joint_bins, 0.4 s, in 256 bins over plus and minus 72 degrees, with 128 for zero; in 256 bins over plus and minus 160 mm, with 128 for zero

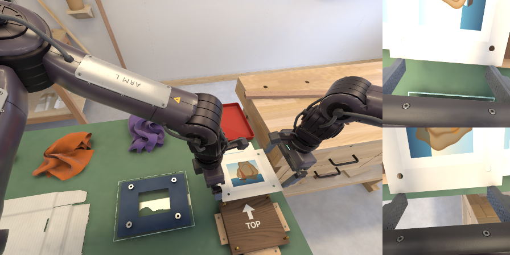R joints 112 64 -122 115 -69 10 -142, 415 -258 83, -4 16 -99, 98 21 0, 110. L joints 108 9 -114 111 -55 6 -66, 371 -55 82, 3 -16 -99, -98 -21 0, 110. Torso joints 715. Base. Head 2 50. Camera 135 1 601, 64 2 -77, 4 -100 0

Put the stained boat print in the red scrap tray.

128 129 128 129 128 128 128 255 128 128 128 129 128 128 129 255 128 157 131 128 128 128
